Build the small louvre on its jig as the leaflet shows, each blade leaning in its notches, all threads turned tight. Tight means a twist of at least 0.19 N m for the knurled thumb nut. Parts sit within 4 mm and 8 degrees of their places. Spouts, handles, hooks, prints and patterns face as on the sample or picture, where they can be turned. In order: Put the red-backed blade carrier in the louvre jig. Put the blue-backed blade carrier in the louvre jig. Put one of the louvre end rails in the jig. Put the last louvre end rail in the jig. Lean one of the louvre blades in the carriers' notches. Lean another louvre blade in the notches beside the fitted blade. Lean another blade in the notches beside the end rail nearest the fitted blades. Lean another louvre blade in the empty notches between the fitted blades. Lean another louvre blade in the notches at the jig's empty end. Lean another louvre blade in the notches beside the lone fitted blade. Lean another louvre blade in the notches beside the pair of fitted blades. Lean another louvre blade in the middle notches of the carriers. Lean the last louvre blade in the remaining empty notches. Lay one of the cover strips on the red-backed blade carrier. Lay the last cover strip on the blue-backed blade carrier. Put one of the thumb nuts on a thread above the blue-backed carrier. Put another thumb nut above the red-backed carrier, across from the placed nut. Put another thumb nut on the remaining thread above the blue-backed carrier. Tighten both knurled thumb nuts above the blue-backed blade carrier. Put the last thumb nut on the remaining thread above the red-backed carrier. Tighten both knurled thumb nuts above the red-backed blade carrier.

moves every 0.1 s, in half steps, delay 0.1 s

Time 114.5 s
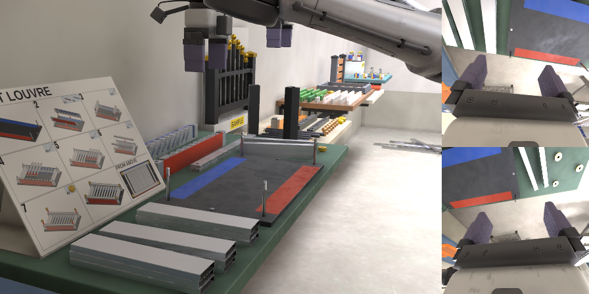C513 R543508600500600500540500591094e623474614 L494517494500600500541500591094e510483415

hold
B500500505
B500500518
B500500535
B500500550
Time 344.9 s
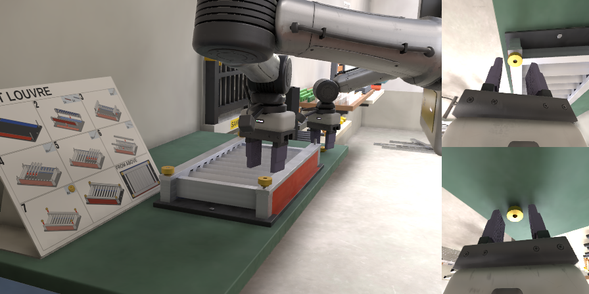C513 R586589634501600500434500575044e661512624 L524564481499600500421499562044e505495404

R500510500
hold
hold
R502500501500500500485
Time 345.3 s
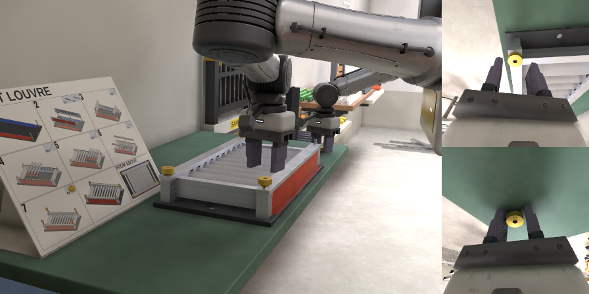C513 R586591634500600500434500575034e660512625 L524564481499600500421499562044e505495404

hold
R500500500
hold
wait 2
R499484497500496500490
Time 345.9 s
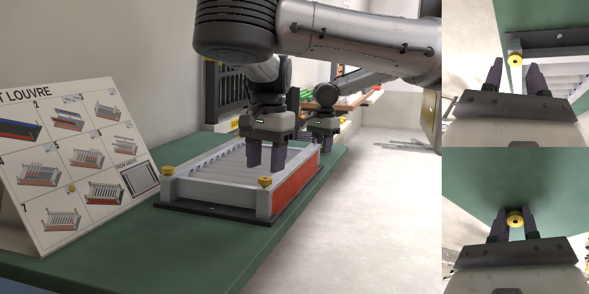C513 R586591634500600500434500575026e660512625 L524564481499600500421499562044e505495404

R496468491500486500500
R492456471500454500500
R483454450500420500500
R479458438500400500500
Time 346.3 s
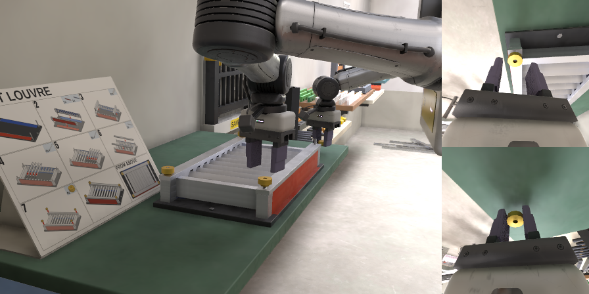C513 R585584630500600500418500558026e662512624 L524564481500600500421499562044e505495404

R477464434500394500500
R478468433498394499500
R478470433498394499500
R478470433497394501500
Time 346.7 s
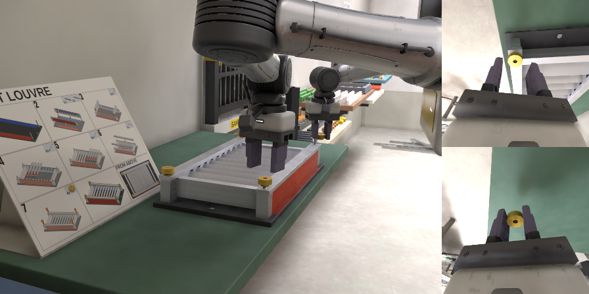C513 R580576616500600500401501485026e659511625 L524564481500600500421499562044e505495404

R476470432499392502500
R478472433500392500500
R478472433500394500500
R478470433500394500500e452494510
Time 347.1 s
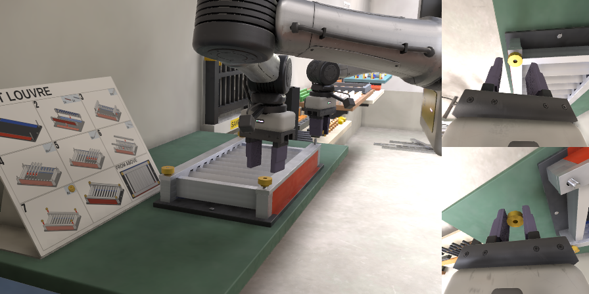C513 R575570602500600500442500419026e653511627 L524564481499600500421499562044e505495404

R479470431500394500500e445488509 Le501496503
R477474430498400499500e437488511
R477482434498414499500e439492505
R484500453500446500500e454498503
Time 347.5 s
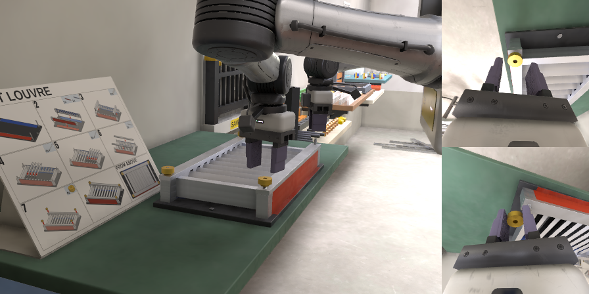C513 R571564587500600500512500401026e642509629 L524564481500600500421499562044e505494405

R491514476500478500500e475502499
R500514493e491502499
R501506498e497500501
Re500500500
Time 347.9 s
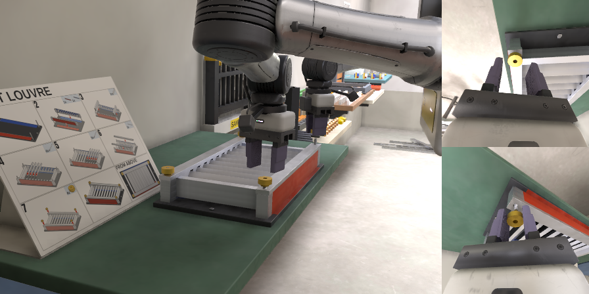C513 R569566582500600500529500404026e635509629 L524564481499600500421499562044e505494404

hold
L500502500
R500506500499500502500 L500510500
R500514500 L500520500
R502520501 L500530500
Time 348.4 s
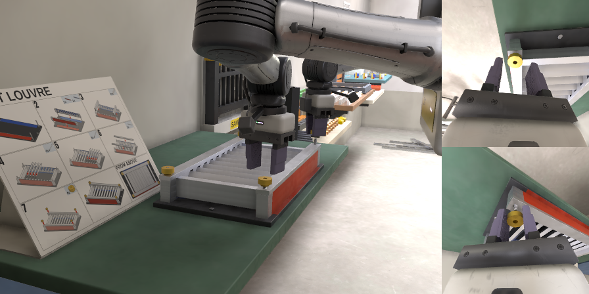C513 R569567582499600500529500404026e635509629 L524565481500600500421500562044e505495404

R502524501 L500534500500500500490
R500520500 L500528500
R500512500 L500516500
R500506500 L500508500
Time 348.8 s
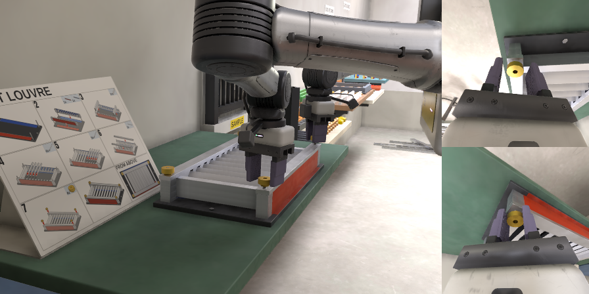C513 R569571582500600500529500404026e635510629 L524571480500600500421500561044e505499405

hold
hold
L500500500500500500482
hold
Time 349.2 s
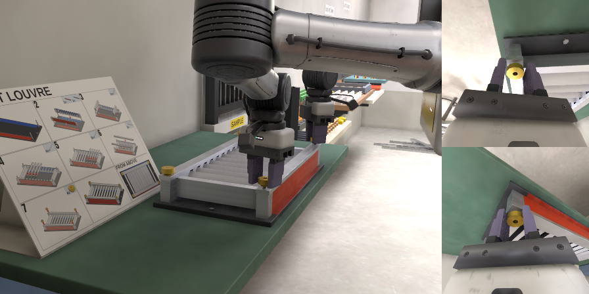C513 R569572582499600500529500404026e635511629 L524572480500600500421500562029e504500405

hold
hold
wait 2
R499502502500544500500 L497500501500546500500
R499502502500588500500 L499500502500592500500
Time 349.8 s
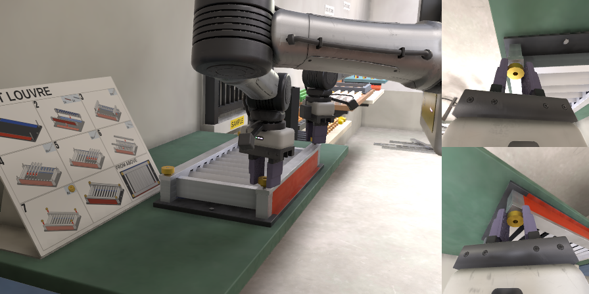C513 R569572582499600500526500403026e635511629 L524572480500600500423500564027e504500405

R499502502500608500500 L497500501500612500500e501492503
R499502502500610500500 L499500502500612500500
R499502502500612500500e497496501 L499500502500612500500
R499502502500612500500 L499500502500612500500
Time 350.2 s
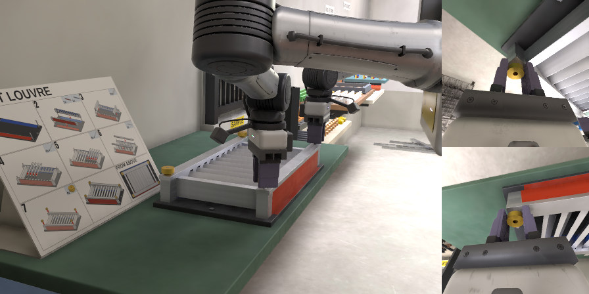C513 R569572582499600500451500413026e635511629 L524572480500600500492500600027e505499406

R499502502500612500500 L499500502500614500500
R499502502500612500500 L499500502500614500500e501492505
R499502502500610500500 L499500502500612500500
R499502502500610500500e499498502 L498500503500612500500
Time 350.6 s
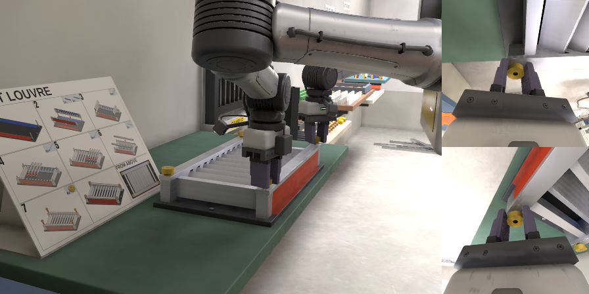C513 R569572582500600500403500476026e634511629 L524572480500600500568500573027e505498406

R501502503500612500500 L498500503500612500500
R501502503500612500500 L498500503500614500500e500492507
R501502503500610500500 L501500503500614500500
R501502503500610500500 L501500503500612500500
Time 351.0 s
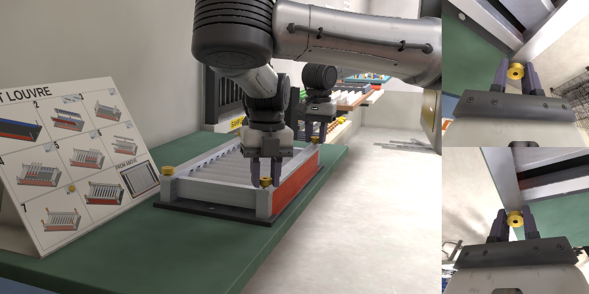C513 R569572582500600500415500553026e634511629 L524572480500600500600500499027e505496406

R501502503500610500500 L501500503500612500500e500492507
R501502503500610500500 L501500503502614501500
R501502503500610500500 L501500503502614501500
R501502503500612500500e502498501 L501500503500612500500
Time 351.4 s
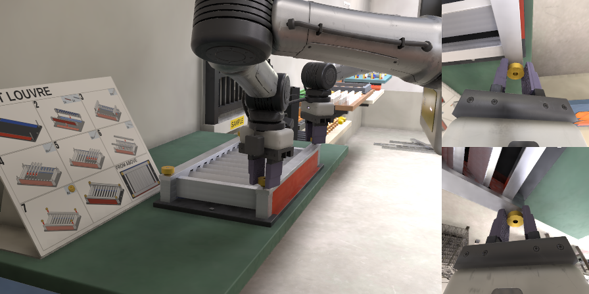C513 R569572582500600500479500598026e634512629 L524572480500600500567500426027e505495407

R501502503500612500500 L501500503500612500500
R501502503500610500500 L501500503502614501500e502492501
R502502501500610500500e502500501 L502500501500614500500
R502502501500610500500 L502500501500612500500
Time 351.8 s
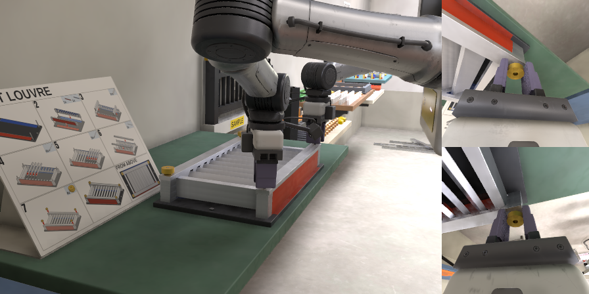C513 R569572582500600500556500583026e634512629 L524572480500600500491500400027e505494407

R502502501500610500500 L502500501500612500500
R502502501500610500500 L502500501500612500500e500494500
R502502501500610500500 L500500500500614500500
R502502501500610500500 L500500500500614500500
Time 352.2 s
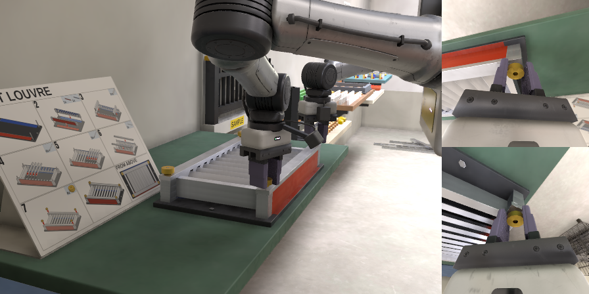C513 R569572582500600499599500517026e635512629 L524572480500600500421500438027e505493408

R500502500500610500500 L500500500500612500500e501494503
R500502500500604500510 L500500500500604500510
R500502500500566500507 L500500500500568500506
R500502500500526500500
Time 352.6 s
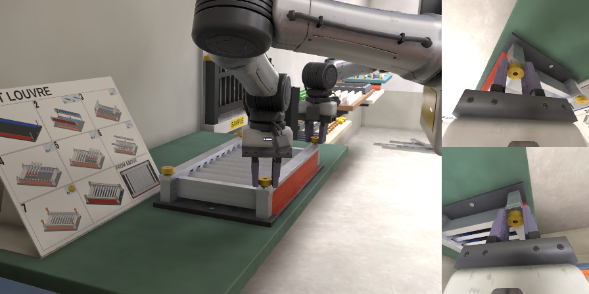C513 R569572582500600499583500445026e635513629 L524572480500600500401500510027e505492408

hold
hold
hold
hold
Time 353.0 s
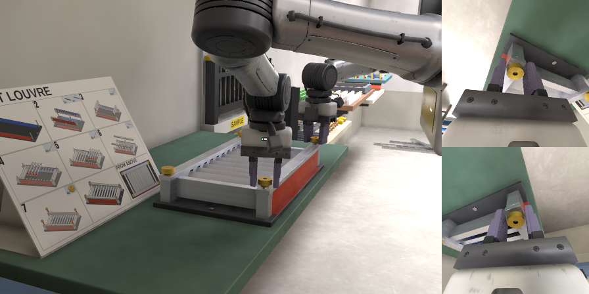C513 R569572582500600500580500441033e635513629 L524572480500600500401500515033e505492408

hold
R500500500500454500500 L500500500500454500500
R500500500500408500500e497492501 L500500500500408500500e499500497
R500500500500388500500 L500500500500388500500
R499498502500386500500 L500500500500388500500
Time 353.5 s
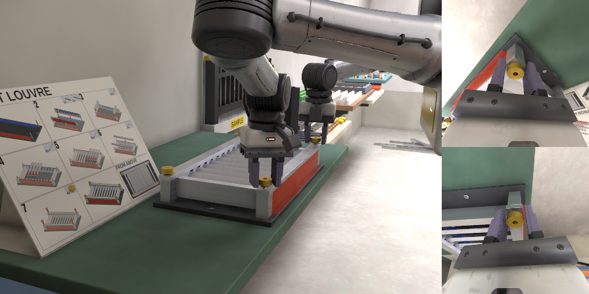C513 R569572582500600499598500479033e635512629 L524572480500600500404500473033e505493408

R502500501500386500500 L500500500500388500500e499502497
R500500500500386500500 L500500500500386500500
R500500500500386500500 L500500500500386500500
R499500502500386500500 L500500500500386500500e499504497
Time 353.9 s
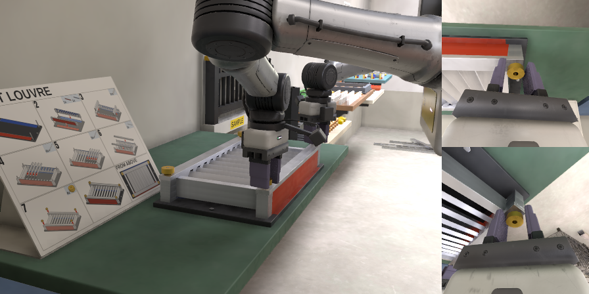C513 R569572582500600500581500559033e635512629 L524572480500600500455500411033e505493408

R500500500500388500500 L501500498500388500500
R500500500500388500500 L500500500500388500500e500502500
R500500500500386500500 L500502500500386500500
R500498500500386500500e497494501 L500500500500386500500
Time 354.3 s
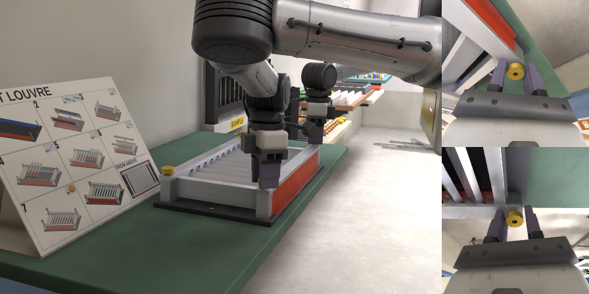C513 R569572582501600500512500599033e635512629 L524572480500600500535500406033e505495407

R500498500500386500500 L500500500500386500500
R500500500500388500500 L500500500500388500500e500502500
R500502500500388500500 L500502500500386500500
R500500500500386500500 L502500501500386500500
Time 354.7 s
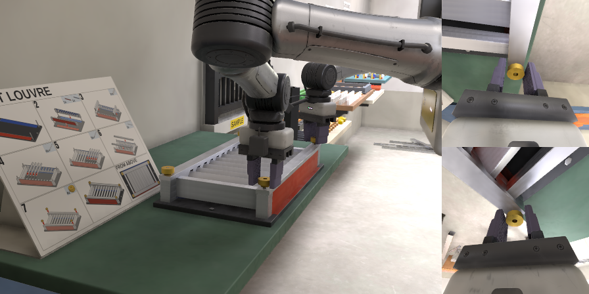C513 R569572582501600500435500576033e634512629 L524572480500600500593500463033e505496407

R500498500500386500500 L502500501500388500500e499504497
R500500500500386500500e497494501 L500500500500388500500
R500500500500388500500 L500500500500386500500
R498498499500388500500 L500500500500386500500
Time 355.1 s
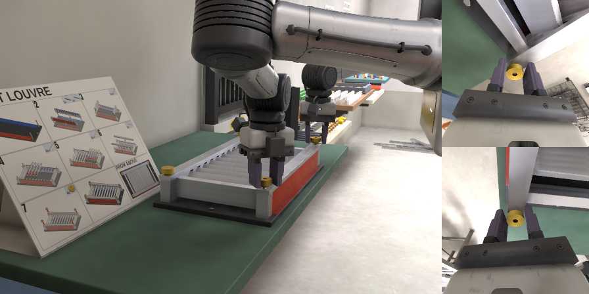C513 R569572582500600500400500503033e634511629 L524572480500600500590500543033e505497407

R500500500500386500500 L500500500500386500500e499504497
R500500500500386500500 L500500500500386500500
R500500500500386500500 L500500500500386500500
R500500500500394500500 L500500500500394500500e500504500
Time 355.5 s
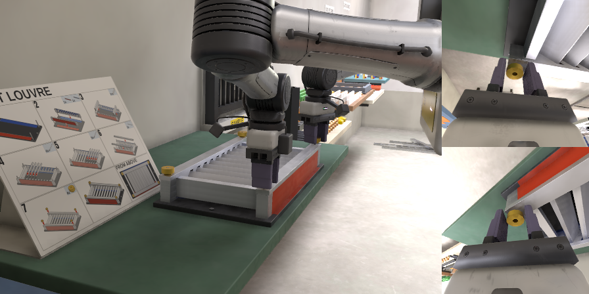C513 R569572582500600501430500429033e634511629 L524572480500600500529500596033e504498406

R500500500500432500500 L498500499500434500500
L500500500500476500500
hold
R500500500500500500482 L500500500500500500482
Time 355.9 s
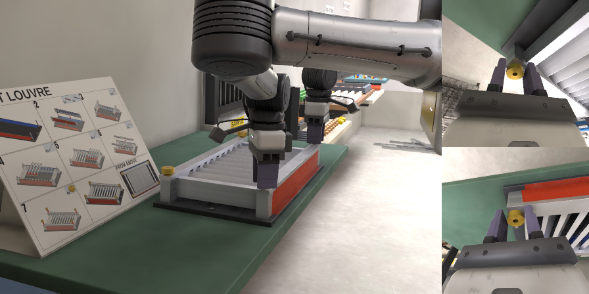C513 R569572582500600500464500407033e634511629 L524572480500600500489500599033e504499406

hold
hold
hold
hold
hold
